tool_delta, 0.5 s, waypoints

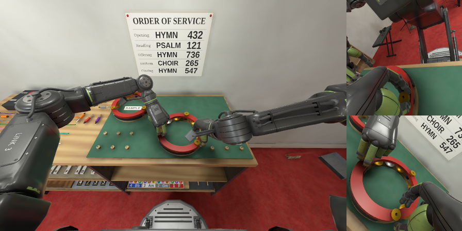R 109 422 272, -1 100 0, -21 0 98, 38, tips 14 20 125, 24 73 125, 6 73 125, -10 40 66, -21 39 60. L -73 446 330, -1 100 -1, -61 1 79, 14, tips 11 -33 123, 24 -57 124, 7 -68 125, -10 -43 56, -22 -42 50. Base. Head 0 46. Camera 515, 0 72 70, 100 0 0

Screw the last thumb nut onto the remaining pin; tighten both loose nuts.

R502499509499499495501t500500500i500500500m500500500r500500500l500500500 L500500500500500501486t503475490i499505498m499517493r500501501l501500500 B500500500
